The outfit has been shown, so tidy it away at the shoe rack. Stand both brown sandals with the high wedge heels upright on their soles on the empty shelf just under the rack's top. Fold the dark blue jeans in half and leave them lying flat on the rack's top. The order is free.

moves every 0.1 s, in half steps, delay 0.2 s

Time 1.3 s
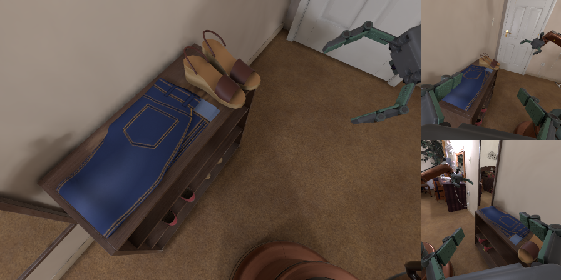C563 R561579323407527476467464587138e683572273 L448586231535526590592511462138e495592120

hold
R500504500 L500504500
R500514500e505502504 L500514500e492502484
R500528500e508510506 L500530500e486510475
R500544500e508522506 L498546499e482522470
R499556502e505532504 L500558500e484532474
R500564500e502538501 L500566500e488538476
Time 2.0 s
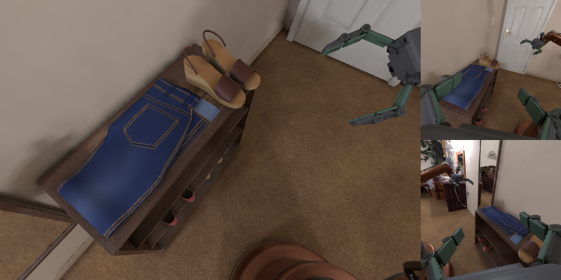C563 R561582323407527476467464587138e684573274 L448589231534527590592511462138e493593116

R500566500498500499500e500540500 L500564500e490540480
R500560500e500540500 L500560500498500499500e490540483
R500556500e498540499 L500556500e491540486
R500550500e498538499 L500550500e489540487
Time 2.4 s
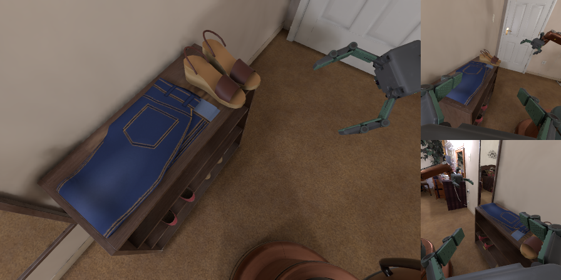C563 R561593323407527476467464587138e685580274 L448600231534527590592511462138e491600113

R500550500e498538499 L500550500e491540486
R500550500e498538499 L500550500e491540486
R500552500e497538498 L501552498e491540486
R500550500e497538498 L500550500e491540486
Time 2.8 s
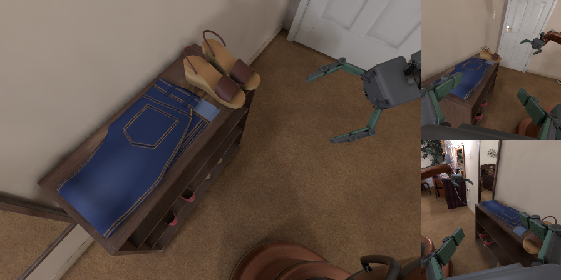C563 R561602323407527476467464587138e684586274 L448609231534527590592511462138e489607111

R500550500e497538498 L500550500e489540487
R500550500e495538496 L500550500e488538486
R501550498e496538495 L500550500e489536485
R501546498e496536495 L500546500e487532483
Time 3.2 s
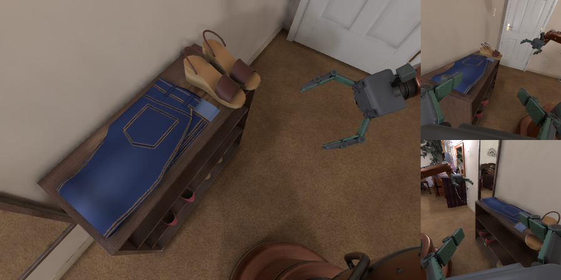C563 R561611323407527476467464587138e684593273 L448618231535527590592511462138e487613108

R501538498502500501500e498532496 L501536498502500501500e486528482
R500524500e498522499 L501522498e484516481
Re500510500 L501508498e488504486
Le493496493
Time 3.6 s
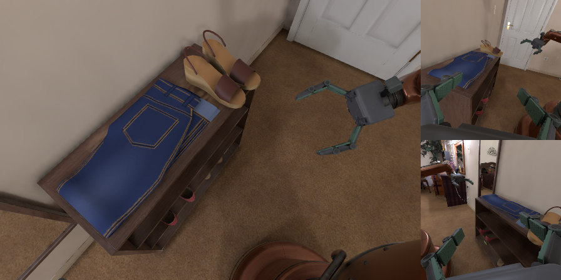C563 R561618323407527476467464587138e683598273 L448625231534527590592511462138e485618105

R501500498
hold
hold
L500502500
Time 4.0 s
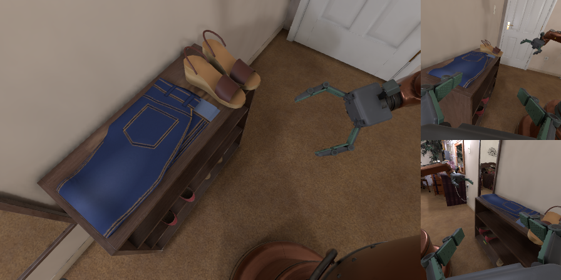C563 R561619323407527476467463587138e683598273 L448625231534527590592512462138e484617104

R500502500502500501460
R498502506521496505460
R493502513546494511460
R490502520578490519460
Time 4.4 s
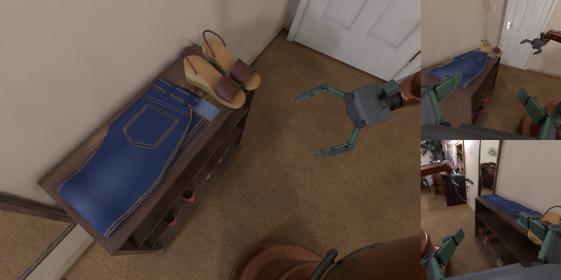C563 R561619323407527476467463587137e683599273 L448626231534527590592512462138e484618104

R489500526601488524460
R487502532618486524467
R484502536630484522500
R482502539635484518500
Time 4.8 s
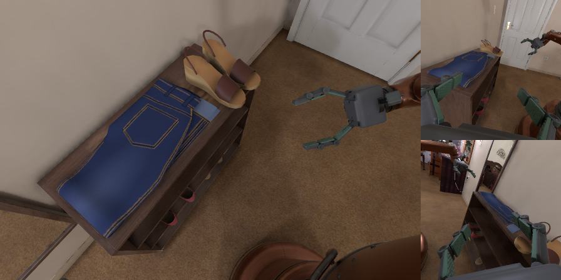C563 R560619326405526481468431565106e679606269 L448626231534527590592512462138e484618104

R481500540637484515500
R481500543638484510500
R481502543640486504500
R480500545640486500500
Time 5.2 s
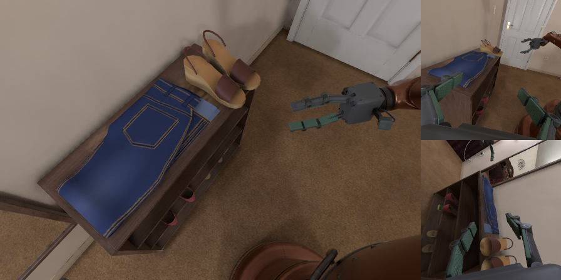C563 R557619333403525494476404484082e668621263 L448626231534527590592512462138e484618104

R480500545638486496500
R481498548639486492500
R481498548638486486500e459534502
R479498549639486482500e463530508
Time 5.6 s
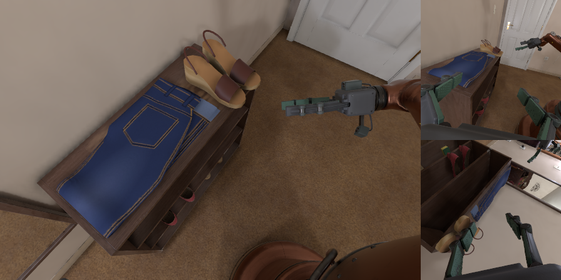C563 R553619340403525506481447418082e660628262 L448626231534527590592512462138e484618104

R479496549638486476500e469524512
R478496551637484473500e476516520
R478496551637484468500e481512523
R476496554635484464500e485506528
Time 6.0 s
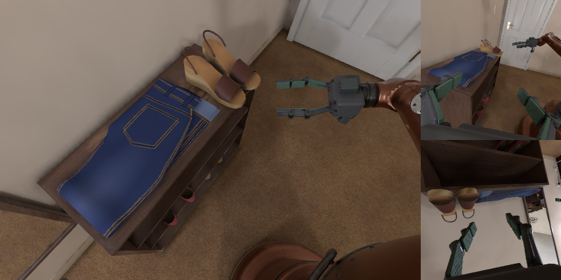C563 R550619349405525518488526404082e655632264 L448626231534527590592512462138e484618104

R477496555634484458500e491502533
R475494559632484454500e495500541
R476496561631484451500e498496548
R472496566629482447500e498492558
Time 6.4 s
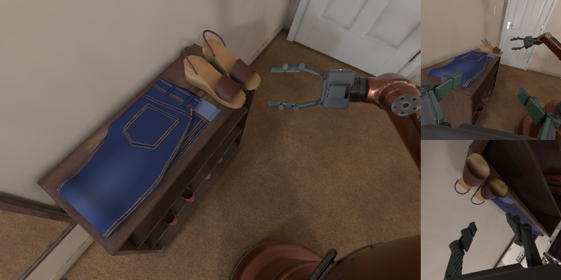C563 R546618358408526530509587451082e653633270 L448626231534527590592512462138e484618104

R469496571627482443500e497488566
R468500575623482438500e497484576
R464506580621480434500e493482581
R464514585614480434500
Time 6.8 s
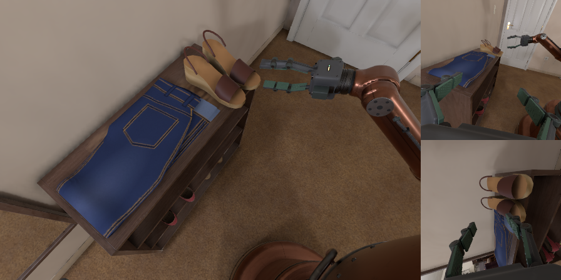C563 R541618370413528541540588524082e653630281 L448626231534527590592512462138e484618104

R461522588603482436500e499462598
R463532586584486445500e505448600
R464536580567488455500e504444597
R472534566548490468500e501452577
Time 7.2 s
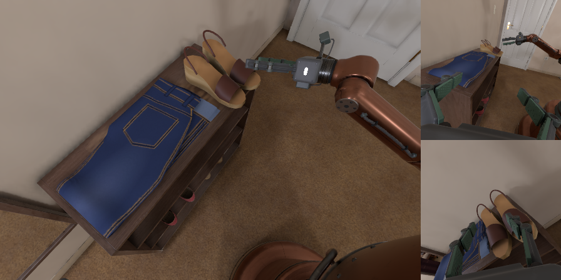C563 R535620384419530550559535573082e653624297 L448626231534527590592512462138e484618104

R481528548531494478500e498464558
R489518529515496489500e498478533
Re499488514
R499504504501500498500
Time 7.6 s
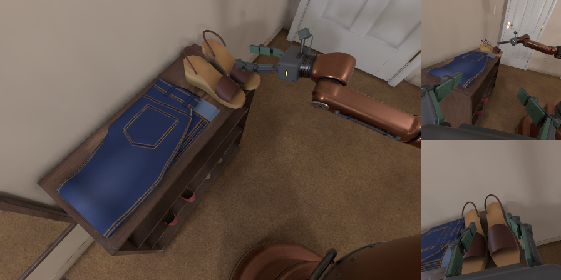C563 R530626395422531555558502582082e653617309 L448626231534527590592511462138e484618104

hold
hold
hold
R495506504
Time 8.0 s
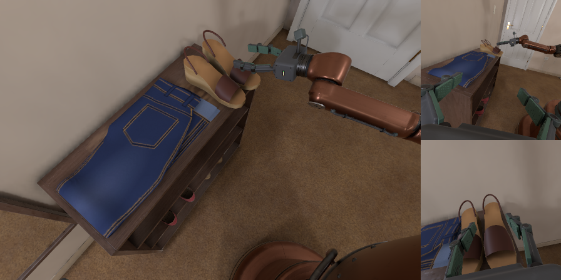C563 R529627396422531555558500582082e653617309 L448626231534527590592512462138e484618104

R486516509
R472536522500502500500e468516514
R462552529500504500500e454524516
R459562532
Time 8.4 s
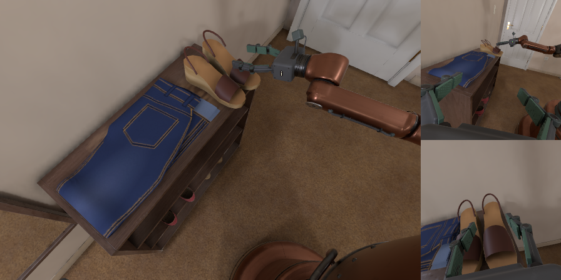C563 R527629397422531555558500582082e650618310 L448626231534527590592512462138e484618104

R463564528
R473560520500502500500
R481554513
R488544506
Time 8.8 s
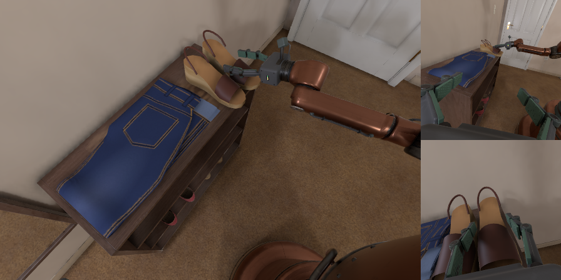C563 R521639403423531556559500581082e642623312 L448626231534527590592512462138e484618104

R494530505
R499518502500500500500
R499506502
hold
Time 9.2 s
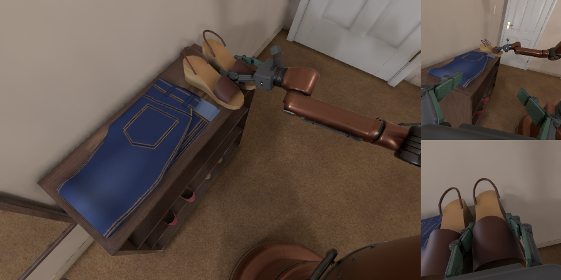C563 R519645404424531556559500580082e639626311 L448626231534527590592512462138e484618104

R500502500
R500502500500500500490
R500502500500500500490
R500502500500500500490
hold
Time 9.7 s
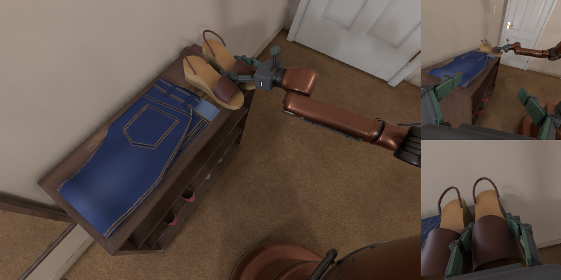C563 R519646404423531556559500580082e639626311 L448626231534527590592512462138e484618104

R500502500500500500490
R500502500500500500490
R501500498500500500490
R502494497500500500490
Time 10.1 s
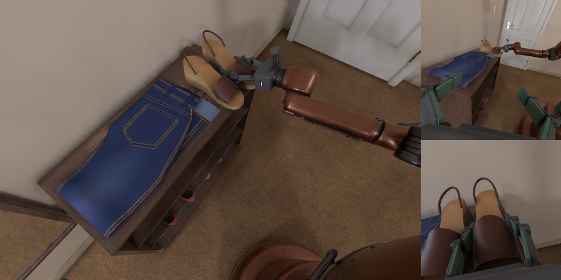C563 R519646404423531556559500581075e639626311 L448626231534527590592512462138e484618104

R506486495500500500490
R511474491
R514462491
R514466491
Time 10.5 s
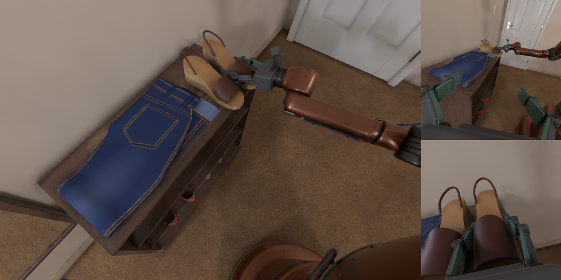C563 R520645403423531556559501580073e640625311 L448626231534527590592511462138e484618104

R510474493e510498493
R505482496502500501500e503504492
Re499506494
hold
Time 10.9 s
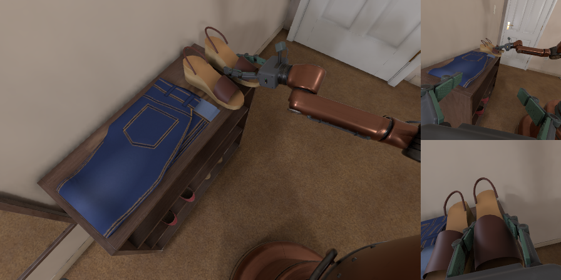C563 R522640402423531556559500581073e643623311 L448626231534527590592512462138e484618104

hold
hold
hold
R513498489
R528498475
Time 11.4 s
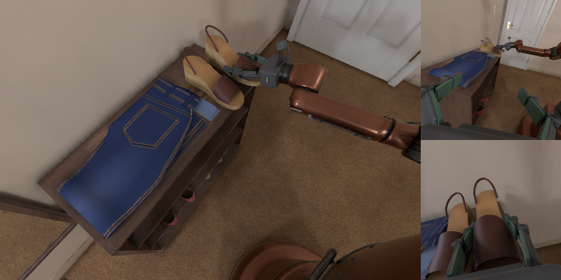C563 R522639402423531556559500580073e643624310 L448626231534527590592512462138e484618104

R554498453
R574498435
R591498418
R599498411502498501500e593474402
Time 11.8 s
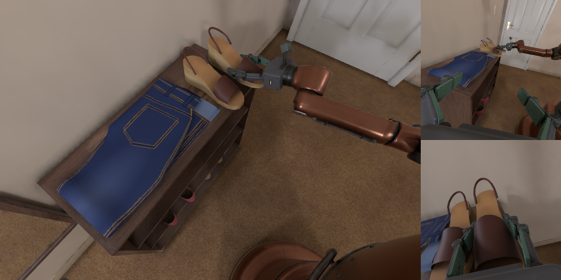C563 R528639397424531557560500580073e651622304 L448626231534527590592511462138e484618104

R601496408e593466395
R604498407e588458391
R601500408e582452389
R597506412500498503500e572450389
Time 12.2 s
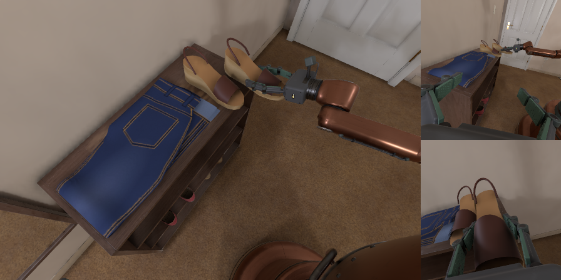C563 R544639382423531556559500581073e666617287 L448626231534527590592512462138e484618104

R584522420e554458398
R571540433e537470411
R551564446500498500500e514492426
R535586459e495512442
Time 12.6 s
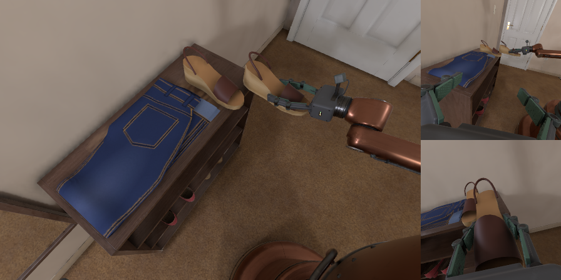C563 R560641367423530556558500581073e677610270 L448626231534527590592512462138e484618105

R517608470
R505624479
R496632485
R490634490e440566481
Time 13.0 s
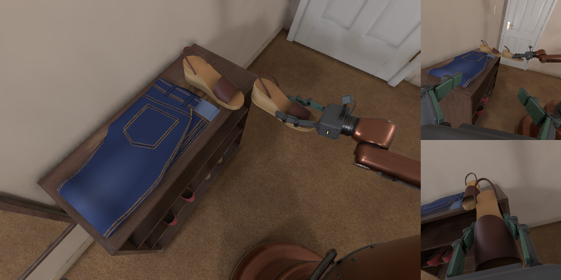C563 R566656361422530555558500582073e674614261 L448626231534527590592512462138e484618104

R482624497
R468610507
R452584522
R436560538
